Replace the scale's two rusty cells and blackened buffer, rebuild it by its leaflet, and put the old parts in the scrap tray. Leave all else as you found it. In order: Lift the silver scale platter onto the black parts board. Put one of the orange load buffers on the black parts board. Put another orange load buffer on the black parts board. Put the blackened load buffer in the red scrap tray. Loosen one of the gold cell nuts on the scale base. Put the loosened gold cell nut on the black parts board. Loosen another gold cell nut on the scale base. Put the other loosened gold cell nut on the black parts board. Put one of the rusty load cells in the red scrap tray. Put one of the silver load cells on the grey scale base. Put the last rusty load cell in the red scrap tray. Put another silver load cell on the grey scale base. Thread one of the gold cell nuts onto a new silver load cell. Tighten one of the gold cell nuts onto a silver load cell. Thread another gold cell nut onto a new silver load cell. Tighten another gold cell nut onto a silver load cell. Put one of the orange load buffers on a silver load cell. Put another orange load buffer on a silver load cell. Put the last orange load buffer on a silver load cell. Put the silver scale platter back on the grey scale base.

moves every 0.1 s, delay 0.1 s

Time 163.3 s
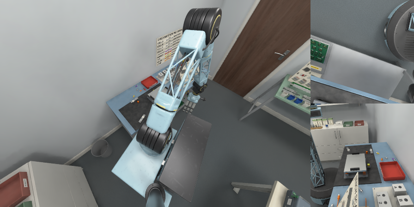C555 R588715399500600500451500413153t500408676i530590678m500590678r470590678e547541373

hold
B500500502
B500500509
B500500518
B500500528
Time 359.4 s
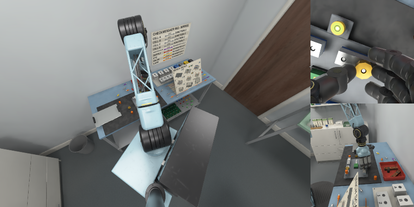C555 R477720451500600499579500562023t500479675i530517677m500524679r470516677e470553391

R500500501501553500500
R500501501501553500500
R501501501500553500500
R501501501500553500500
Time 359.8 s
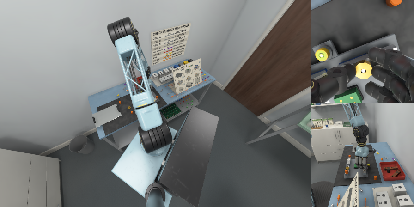C555 R477720452500600500600500491022t500479675i530517677m500524679r470516677e460556389

R501501501500553499500
R501501500500553499500
R501501500500552500500
R501500500500550500500m500490497
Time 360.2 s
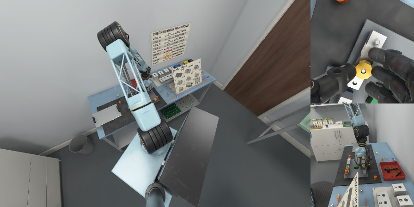C555 R477720452500600500567500425022t500479675i530517677m500524679r470516677e448560387

R501501500500546500500
R501501500500542499500
R501501499500538499500
R501501499500535500500
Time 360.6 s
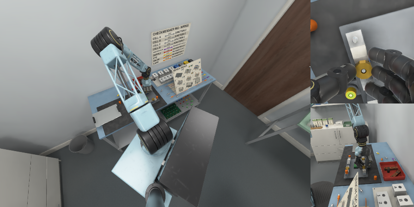C555 R477720452500600500509500400022t500479675i530517677m500524679r470516677e439566385

R501501499500531500500
R501501499500524500500
R500501500500512500500
R500501500500504500500
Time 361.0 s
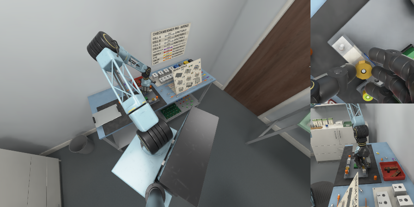C555 R478720452500600500470500405022t500479675i530517677m500524679r470516677e435568383

hold
R500500500
hold
hold
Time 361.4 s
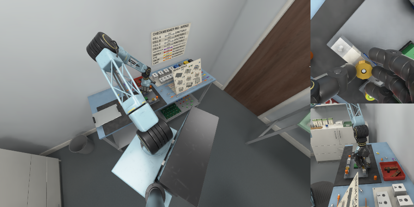C555 R478720452500600500469500405022t500479675i530517677m500525679r470516677e435568383

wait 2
Rt500505499
Rt500502500m500495499
Rt500499500m500501500
Ri500501500r500501500
hold
Rt500499500i500502500m500501500r500502500
Rt500498500i500503500m500502500r500503500
Rt500493500i500507500m500505499r500507500
Rt500490500i500509501r500509501
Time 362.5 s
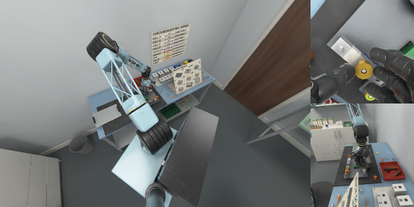C555 R478720452500600500469500405028t500477675i530519677m500528679r470519677e435568383

Rt500493500m500501499r500508501
Rr500505501
Ri500502500
Ri500502500r500503500
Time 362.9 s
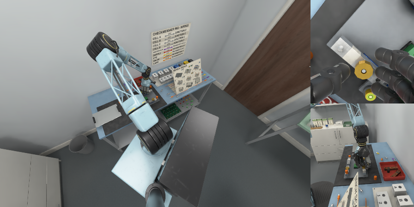C555 R478720452500600500469500405038t500469675i530528678m500530678r470527678e435568383

R500493500i500502500r500502500
R499485499
R492482492500496500500
R482485481500490500500
R471491471500476500500
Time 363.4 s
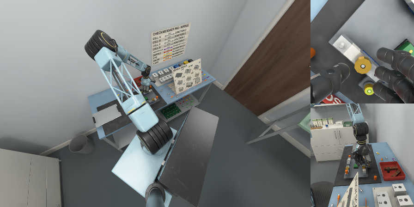C555 R476715450500600500472500404038t500469675i530529678m500530678r470529678e434562379

R465495464500461500500
R465498463500451500500
R468500467499448499500
R471500470499446499500
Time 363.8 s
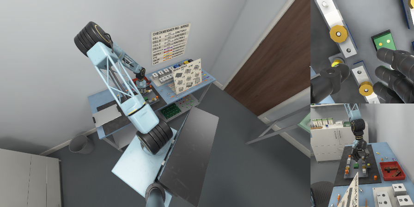C555 R463713436499600501527501404038t500469675i530529678m500530678r470529678e435551371

R472500471499444500500
R472499471499442500500
R472500471499442500500
R470500469499442500500
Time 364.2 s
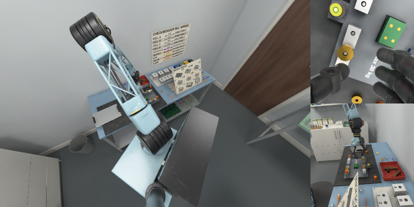C555 R451713424500600500588500453038t500469675i530529678m500530678r470529678e440543367

R469500467500442500500
R467502465500446500500
R464506463499453500500
R468511468499465500500
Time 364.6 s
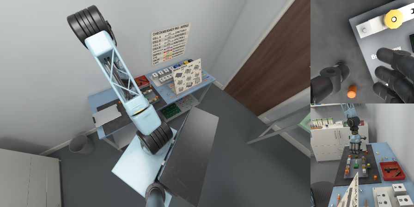C555 R438714411500600501596499529038t500469675i530529678m500530678r470529678e441539363

R478516478499480501500
R489515488500492501500
hold
hold
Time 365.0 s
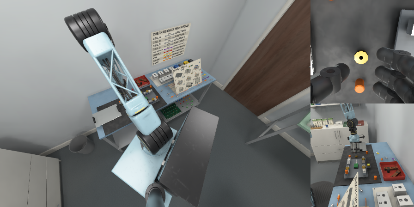C555 R430719402500600500584500554038t500469675i530529678m500530678r470529678e439542363

hold
hold
R500508500
R499516498499501500500
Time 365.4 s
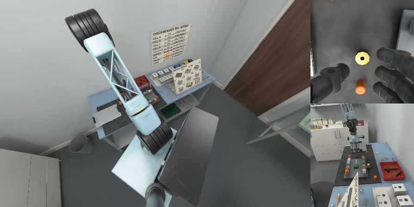C555 R430719403500600500585500553038t500469675i530529678m500530678r470529678e440542365

R499526498
R500529500
R501525499
R500517500t500501500i500499500m500498500r500499500
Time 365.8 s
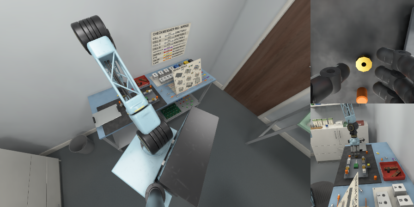C555 R430730402500600499585500552038t500469675i530529678m500530678r470529678e438550372

R500508500t500504500i500495500m500494500r500495500
R500504500t500508500i500492500m500491500r500492500
Rt500510500i500490500m500490500r500489500
Rt500499500i500501500m500500499r500501500
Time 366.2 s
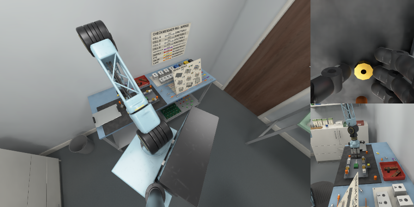C555 R430733402500600500585500552027t500474675i530524678m500524678r470523678e438552373

Rt500502499i500500499m500498498r500500499
Rt500505498i500499499m500495498r500499499
Rt500507498
R500495500
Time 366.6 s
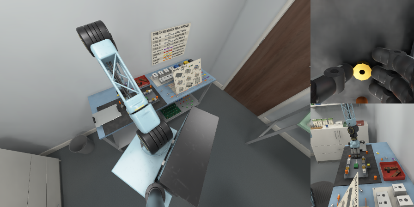C555 R430733402500600500585500552025t500475675i530522677m500523678r470521677e438552374

R500489500500499500500t500506499i500497500m500493499r500498500
R501481500500490500500t500506498m500492498
R503476500500477500500r500498500
R506475501500462500500i500498500m500491498r500498500
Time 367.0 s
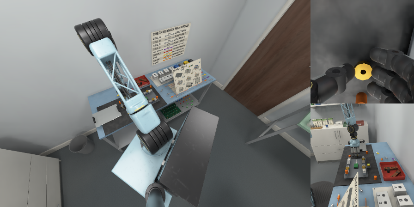C555 R430728402500600500580500560024t500477675i530519677m500524679r470519677e440547370

R509477501500450500500
R510481501500443500500
R511484502500441500500t500506499m500490497r500499500
R512488501499441499500
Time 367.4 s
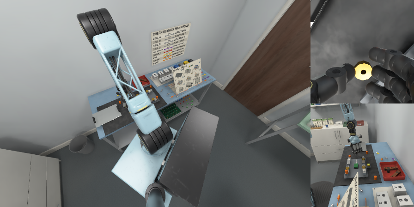C555 R434719403500600500522500598023t500478675i530517677m500524679r470517677e451540370

R512490501499442499500
R512492501499442500500e535494512
R513493502500442501500i500499500m500489497r500499500
R514494502500441501500
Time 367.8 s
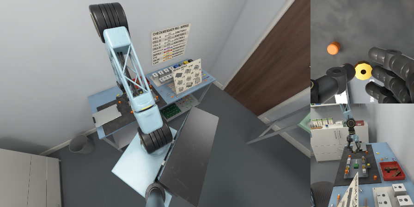C555 R439715403500600500442500582023t500478675i530517677m500524679r470517677e464537374

R513496501500441500500
R513497501499441500500
R514498502499442500500
R515498502500443500500
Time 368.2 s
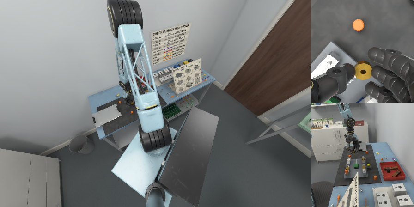C555 R444713404500600500401500512023t500477676i530516677m500524679r470516677e478536379

R513499501500443500500
R512499501500444500500
R514500502499446500500
R514500502500447501500
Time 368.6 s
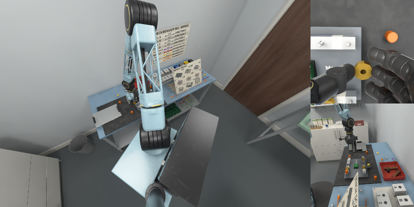C555 R450713404500600500423500437023t500477676i530516677m500524679r470516677e492538383

R513500501500449501500e539509510
R513500500500451500500e537510509
R514500501500453500500
R514501502500454501500t500507498i500499500m500488497r500499500
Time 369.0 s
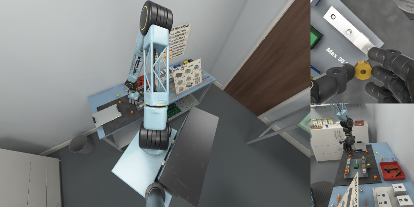C555 R455713405500600500484500401023t500477676i530516677m500524679r470516677e507542387

R515501502500455501500
R518501502500456500500
R520502502500457500500
R520504502500465500500
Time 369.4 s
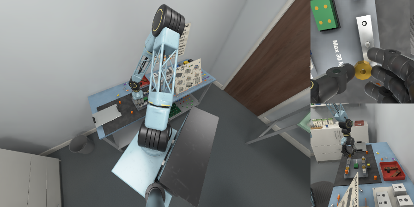C555 R462714406500600500545500411023t500477676i530516677m500523679r470515677e520546388

R519506502500476500500e523509502
R513506501500488500500
R506503500500495500500
hold
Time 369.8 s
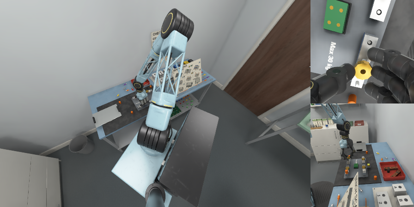C555 R468716407500600499570500429023t500477676i530515677m500523679r470515677e526549389

hold
hold
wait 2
R500501500
R500504500
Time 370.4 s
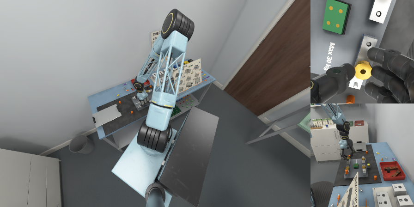C555 R468716407500600500570500429023t500477676i530515677m500523679r470515677e526548389

R500506500
R500506500m500488495
R500506500
R500506499
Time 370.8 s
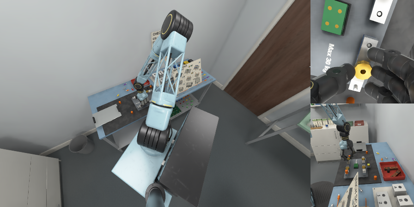C555 R468718407500600500570499429023t500477676i530515677m500523679r470515677e525550390

R500505499
R500503500
hold
hold
